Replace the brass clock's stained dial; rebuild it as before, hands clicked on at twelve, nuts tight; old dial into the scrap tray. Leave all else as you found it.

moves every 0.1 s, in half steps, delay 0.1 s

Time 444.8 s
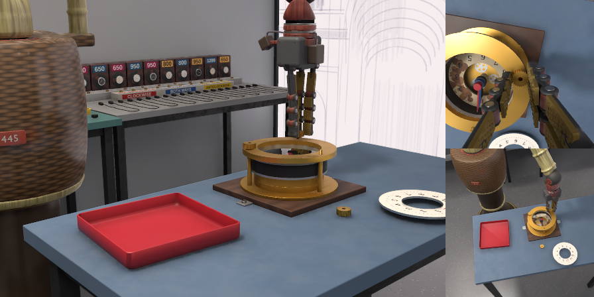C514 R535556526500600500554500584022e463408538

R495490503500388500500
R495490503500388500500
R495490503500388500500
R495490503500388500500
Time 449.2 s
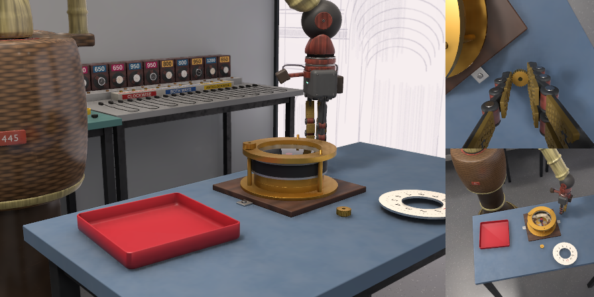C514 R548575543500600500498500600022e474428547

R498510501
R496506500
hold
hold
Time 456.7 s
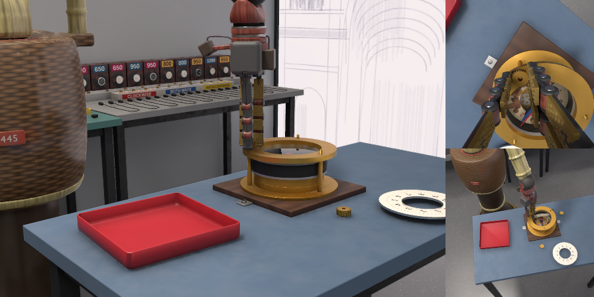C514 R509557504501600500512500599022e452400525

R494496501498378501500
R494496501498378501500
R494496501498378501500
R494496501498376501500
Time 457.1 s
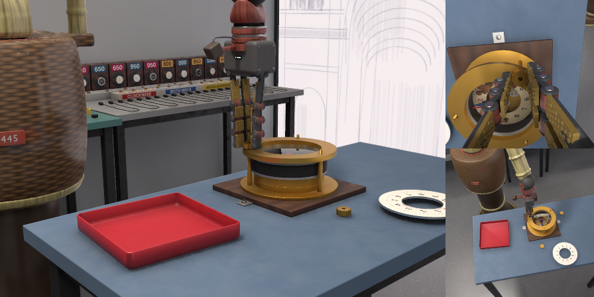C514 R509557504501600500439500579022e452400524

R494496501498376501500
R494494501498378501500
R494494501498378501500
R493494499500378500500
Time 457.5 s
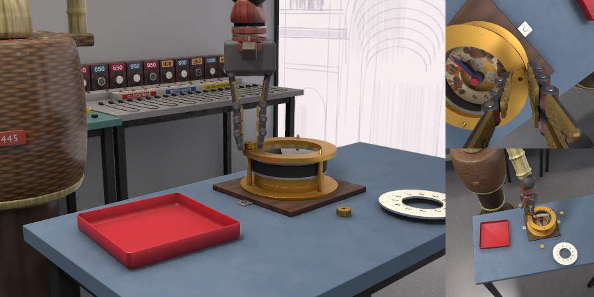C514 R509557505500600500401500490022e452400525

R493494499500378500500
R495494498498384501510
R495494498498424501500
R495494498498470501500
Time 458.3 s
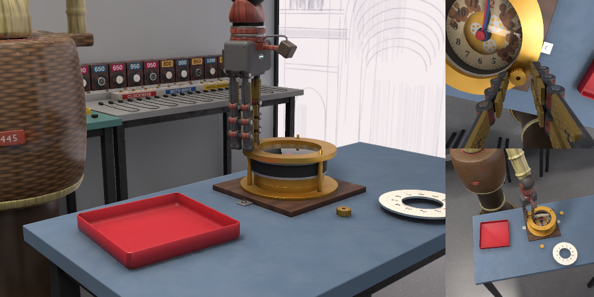C514 R509557504500600501447500416033e452400524

hold
hold
hold
hold
R496496502500550500500
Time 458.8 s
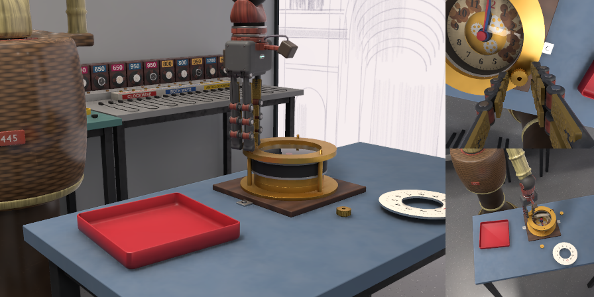C514 R509557504500600500446500416033e452400525

R496496502500600500500
R498496501500620500500
R498496501500622500500
R498496501500624500500
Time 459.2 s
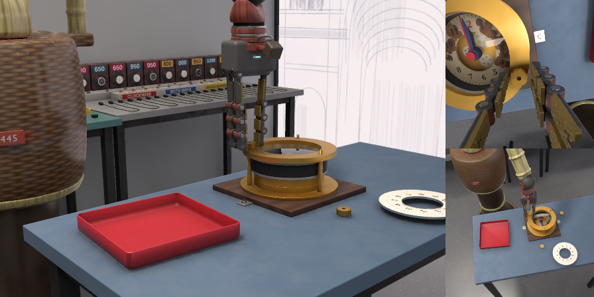C514 R509557504500600500409500458033e452400525

R496496500500624500500
R496496500500622500500
R498496501500622500500
R498496501500622500500
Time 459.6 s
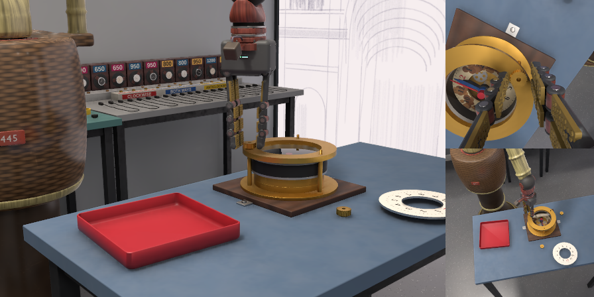C514 R509557504500600501411500545033e452400524

R498496501500622500500
R496496502500622500500
R496496502500624500500
R496496500500624500500
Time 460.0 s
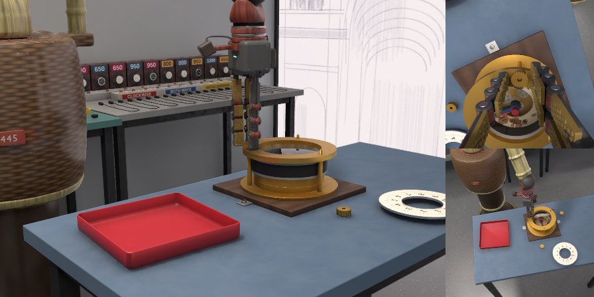C514 R509557504500600500469500595033e452400525

R497496499500622500500
R498496501500622500500
R498496501500624500500
R496496502500624500500
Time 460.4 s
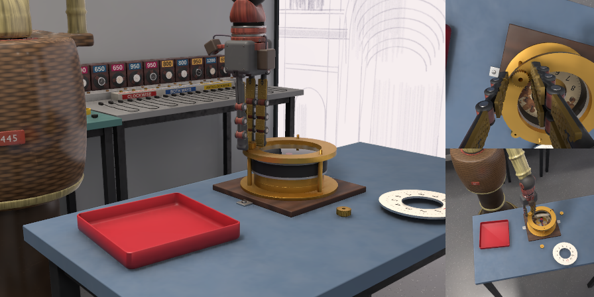C514 R509556504500600500564500577033e452400525

R496496502499622498500
R496496502499622498500
R498496501500622500500
R497496499502622499500
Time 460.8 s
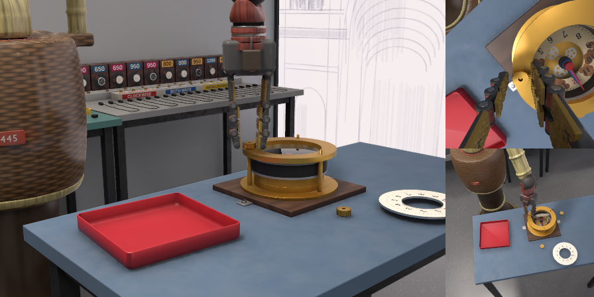C514 R509556504500600499600500509033e451400525

R497496499500624500500
R496496502500624500500
R497496504499622498484
R496496502499622498500
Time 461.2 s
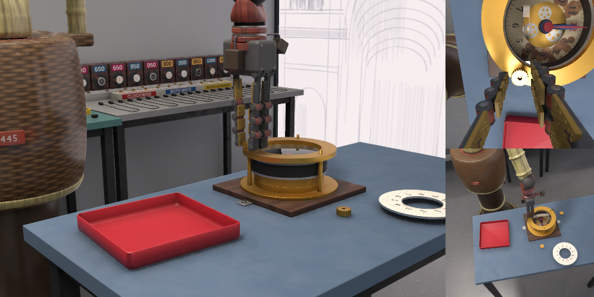C514 R509556504499600500569500427033e452400525

R496496502500614500500
R497498499500574500500
hold
hold
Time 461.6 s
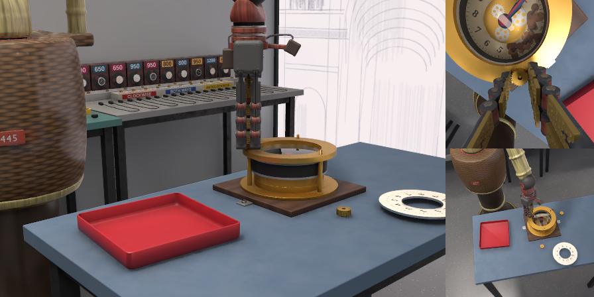C514 R509556504499600500489500401024e451400525

hold
R498496501500500500491
hold
hold
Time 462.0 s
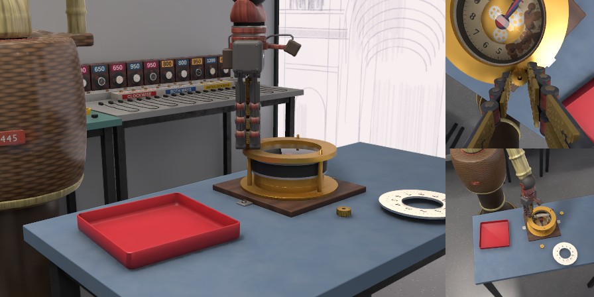C514 R509556504499600500487500401023e452400525

R498496501500450500500
R498496501500400500500
R498496501500378500500
R498496501502378499500
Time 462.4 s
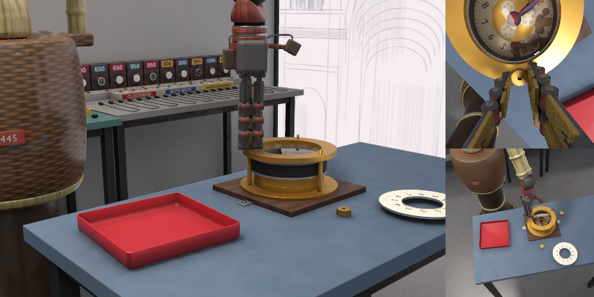C514 R509556504499600500511500401022e452400525

R496496502502378499500
R496496502500378500500
R496496502500378500500
R496496502500378500500
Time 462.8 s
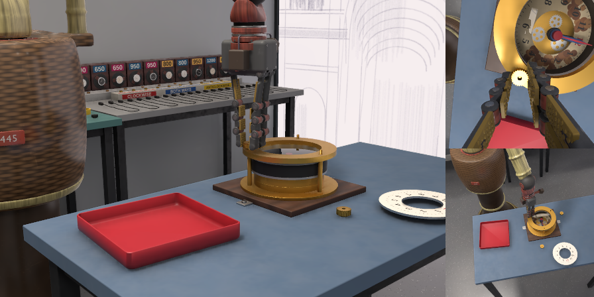C514 R509556504500600500584500446022e451400525

R495496503500378500500
R495496503500376500500
R495496503500376500500
R495496503501378502500
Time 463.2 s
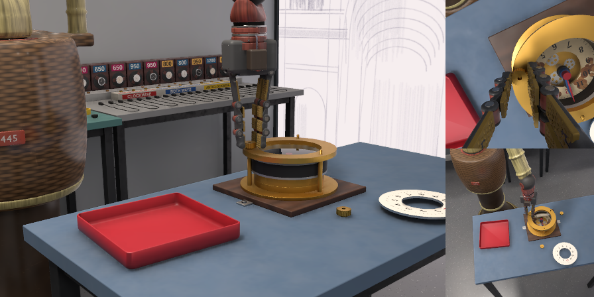C514 R509556504501600499590500543022e451400525

R493496504501378502500
R492496502500378500500
R492496502500378500500
R492496502499378503500
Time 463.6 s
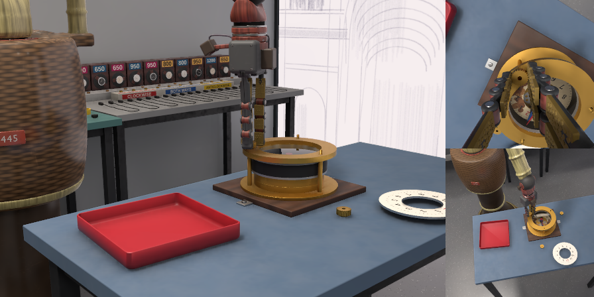C514 R509556504501600500523500597022e451400525

R492496502499378503500
R492496502498378501500
R493496499500378500500
R493496499498376501500
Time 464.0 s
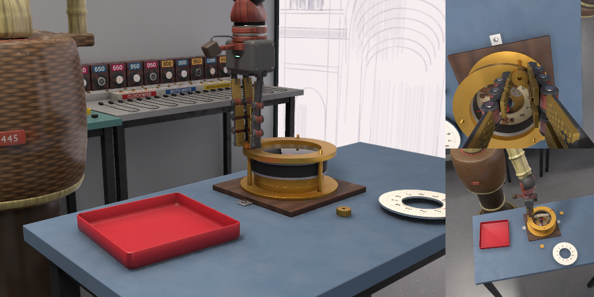C514 R509556505500600500448500585022e451400525

R493496499498376501500
R495496498498378501500
R495496498500378500500
R495496498498378501500
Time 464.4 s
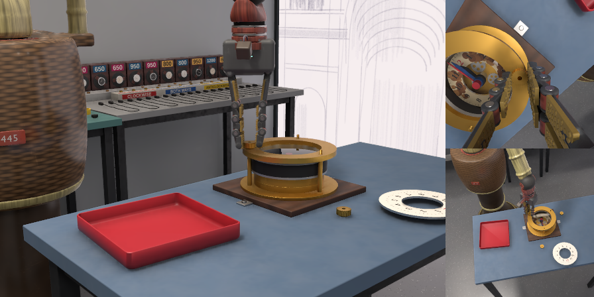C514 R509556505500600501401500512022e451400525

R495496498498378501500
R495496498500386500510
R497496499500424500500
R497496499498468501500
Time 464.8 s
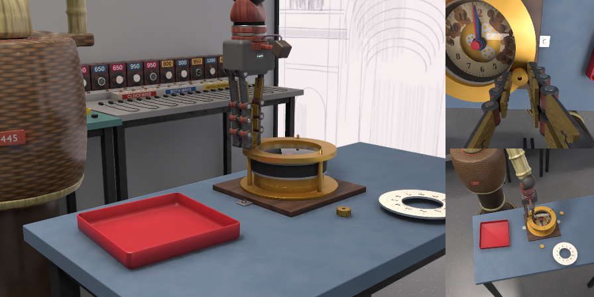C514 R509556505500600501435500424022e451400525

hold
hold
Re518496495
hold
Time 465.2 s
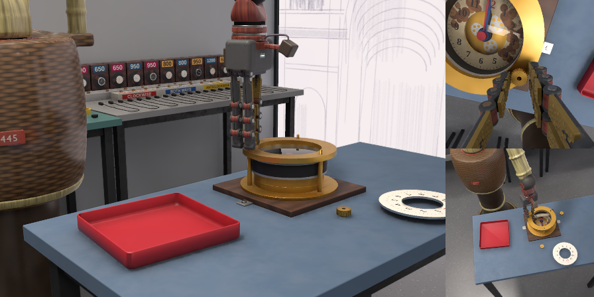C514 R509556504499600500447500416030e451400525

hold
hold
hold
R496496500499550498500
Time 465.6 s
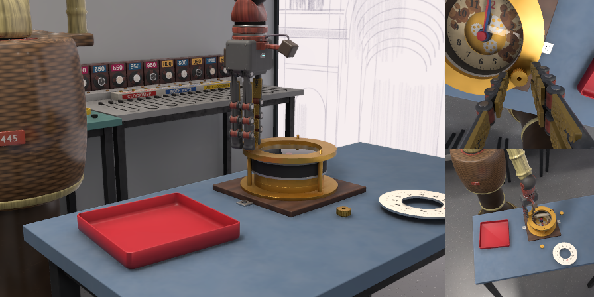C514 R509556504499600500446499416032e452400525

R496496500499600498500
R496496502500620500500
R498496501502622499500
R498496501500624500500
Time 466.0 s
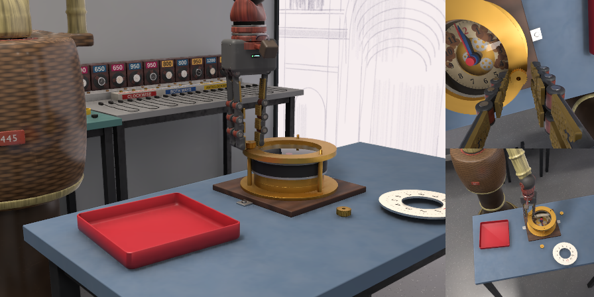C514 R509556504499600500405500468032e452400525

R496496502500624500500
R496496502500622500500
R496496502500622500500
R497496499500622500500
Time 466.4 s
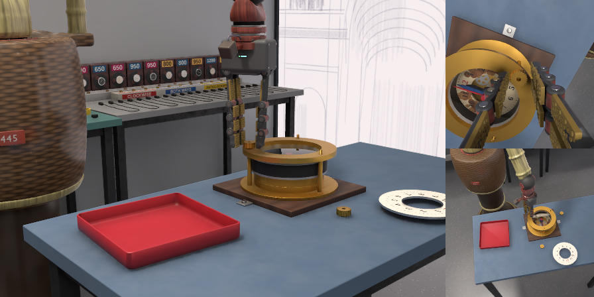C514 R509556504500600500411500545032e452400525

R498496501500622500500
R498496501500624500500
R496496502500624500500
R496498500500622500500
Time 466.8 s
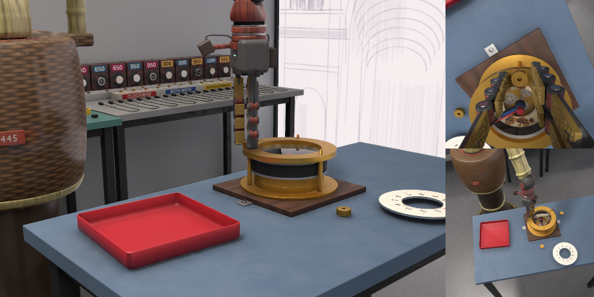C514 R509556504500600500491500600032e452400525

R496498500500622500500
R498496501500622500500
R498496501499622498500
R498496501499624498500
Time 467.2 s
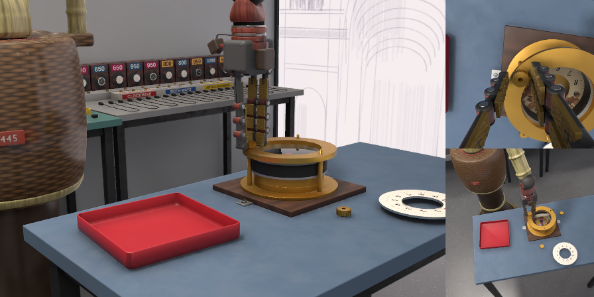C514 R509556504500600500572500569032e452400525

R496496502500624500500
R498494501500622500500
R496496502500622500500
R496496502500622500500
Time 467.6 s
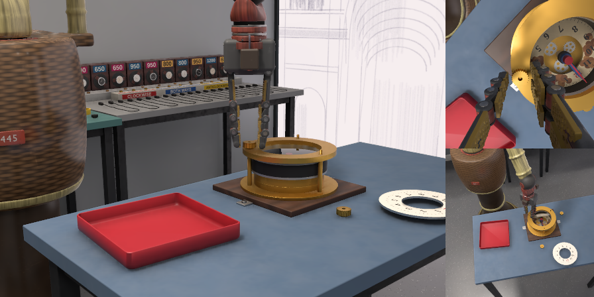C514 R509556504500600499599500486032e452400525

R496496500500624500500
R497496499499624498500
R498496501499622498484
R496496502499622498500
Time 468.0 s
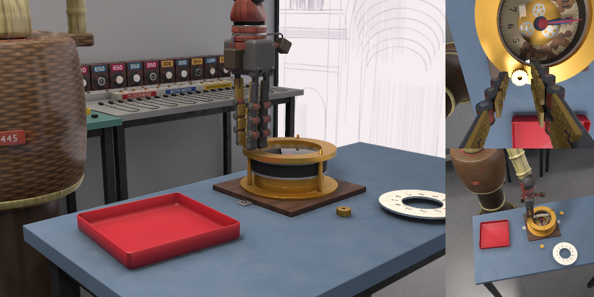C514 R509556504499600500560500420032e452400525

R496496502500614500500
R496496502500574500500
hold
hold
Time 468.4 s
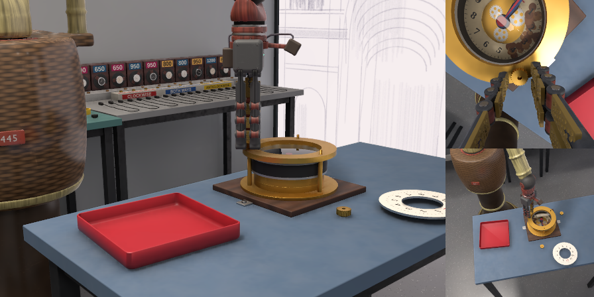C514 R509556504499600500487500401032e451400525

hold
hold
hold
hold
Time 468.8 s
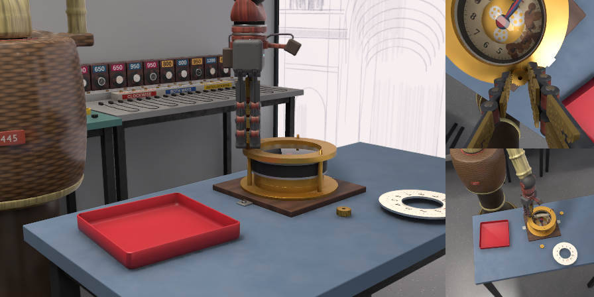C514 R509556505499600500487500401023e451400525

R497496499500450500500
R497496499500400500492
R497496499500380500500
R498496501500378500500
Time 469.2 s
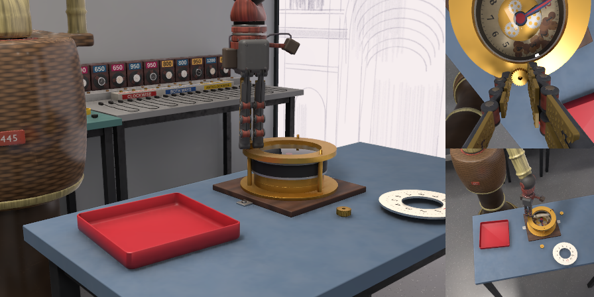C514 R509556504499600500533500406023e451400525

R498496501500378500500
R498496501500376500500
R496494502500376500500
R496494502500378500500
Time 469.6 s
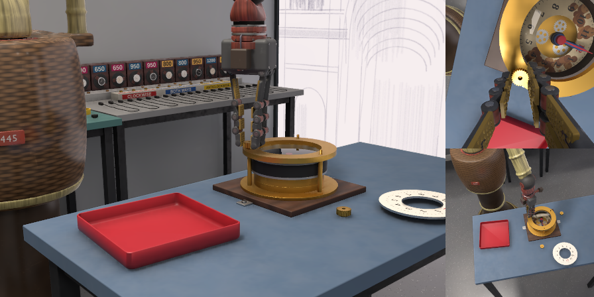C514 R509556504500600499590500456023e451400525

R496494502500378500500
R496494502500376500500
R495494503501376502500
R495494503501378502500
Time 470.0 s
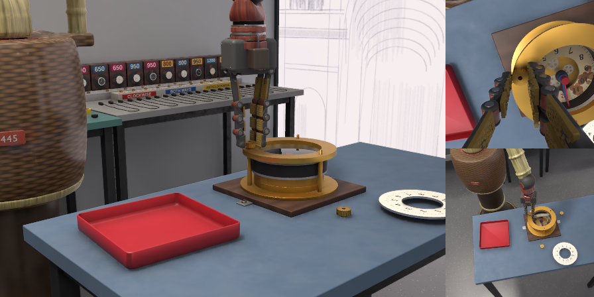C514 R509556504501600499585500553023e451400525

R495494503501378502500
R495494503500378500500
R495494503500376500500
R495492503500376500500
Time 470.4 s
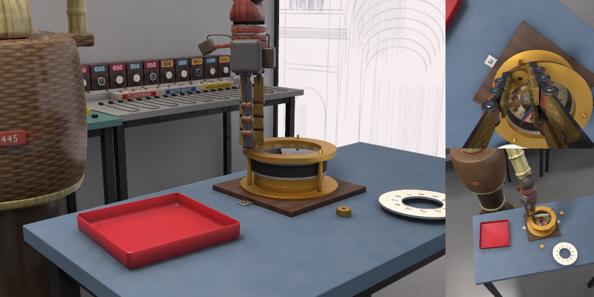C514 R509556504501600500522500597022e451400525

R492492502498378501500
R492492502498378501500
R492492502498376501500
R494492501498376501500
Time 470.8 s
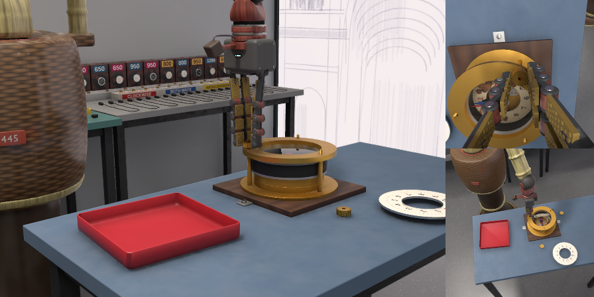C514 R509556504501600501438500578022e451400525

R494492501498378501500
R494492501498378501500
R493492499498376501500
R493492499498376501500
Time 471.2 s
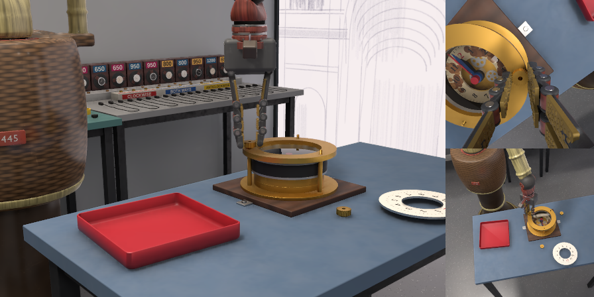C514 R509556505500600500401500489022e451400525

R493490499498378501500
R495490498498386501500
R495490498500426500500
R495490498500472500500
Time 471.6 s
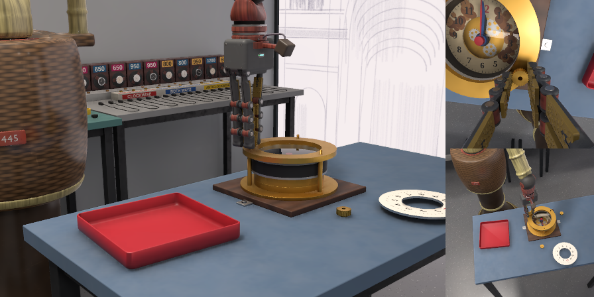C514 R509556505500600500442500418022e451400525

hold
hold
R495494498498500501510
R495496498
hold
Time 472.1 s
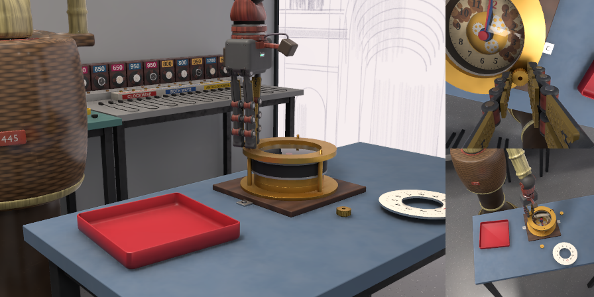C514 R509556505500600500447500415022e451400525

hold
R497498499500502500500
R499498503
hold
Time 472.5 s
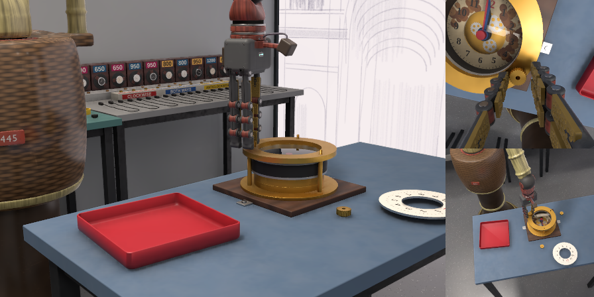C514 R509556504500600500447500415033e451400525

hold
hold
hold
R497496499500548500500
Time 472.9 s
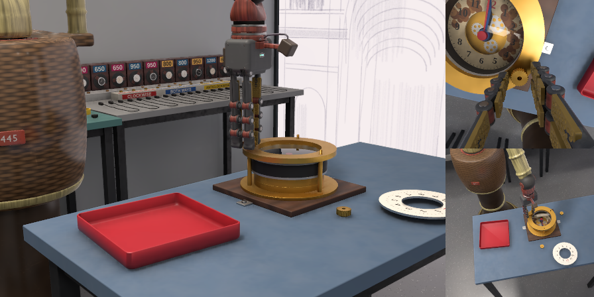C514 R509556504500600500447500415033e451400525

R497496499500594500500
R498496501500614500500
R496496502500616500500
R496496502500616500500
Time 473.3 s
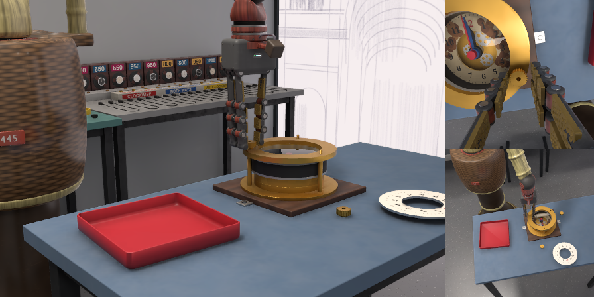C514 R509556504500600500416500446033e451400525

R496496502500616500500
R498496501500616500500
R498496501500614500500
R498498501500614500500
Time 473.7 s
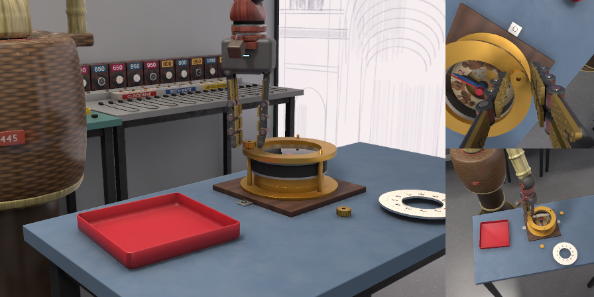C514 R509556504500600500404499528033e451400525

R497496499500616500500
R496496500500616500500
R496496502500616500500
R496496502500616500500
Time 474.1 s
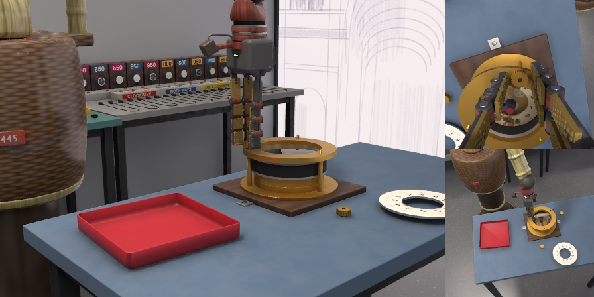C514 R509556504500600501457499590033e451400525

R498496501500614500500
R498496501500614500500
R496496502500616500500
R496496502500616500500
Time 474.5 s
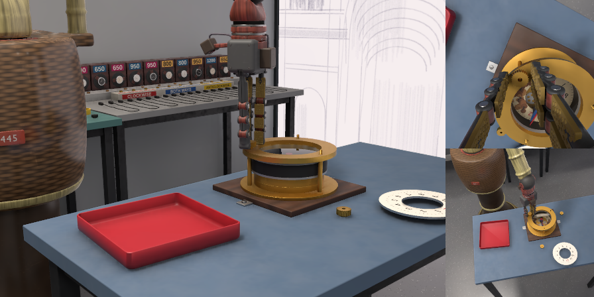C514 R509556504500600500548500588033e451400525

R496496500500616500500
R497496499500616500500
R498496501500616500500
R498496501500614500500
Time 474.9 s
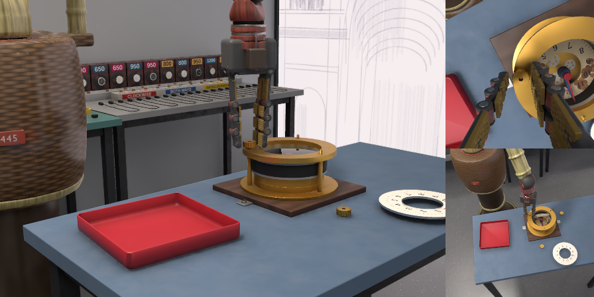C514 R509556504500600500598500522033e451400525

R496496502499614498482
R496496502499616498500
R496496502500608500500
R498496501500568500500
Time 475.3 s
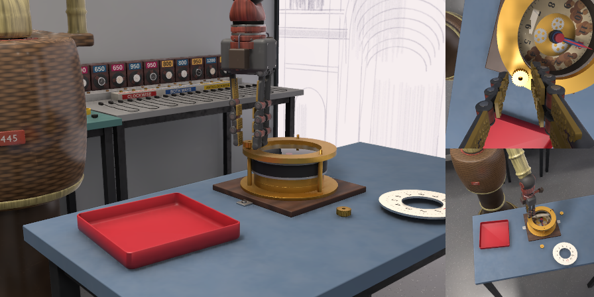C514 R509556504500600500581500441032e451400525

R498496501500526500500
hold
hold
hold
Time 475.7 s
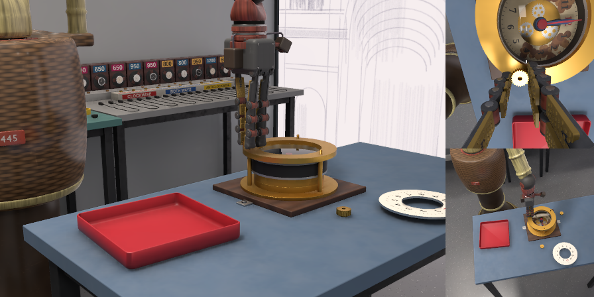C514 R509556504500600500559500420023e451400525

hold
R496496500500452500500
R496496500500404500500
R496496500500384500500
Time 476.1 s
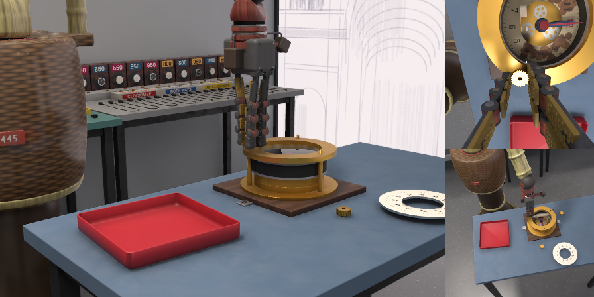C514 R509556504500600500569500428023e451400525

R496496502500382500500
R496496502500382500500
R496494502500382500500
R496494502500382500500
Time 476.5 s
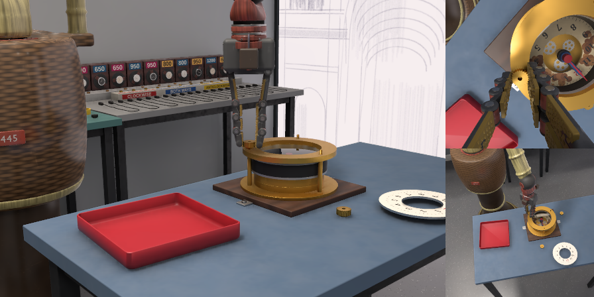C514 R509556504500600500600500505023e451400525

R496494502500382500500
R496494502500382500500
R495494503500382500500
R495494503500382500500
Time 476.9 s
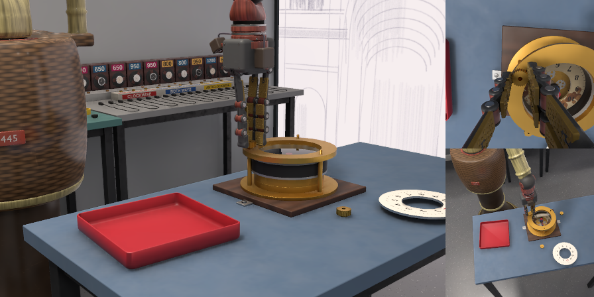C514 R509556504501600500561500579022e450400525

R495492503498382501500
R495492503498382501500
R495492503500382500500
R494492501500382500490
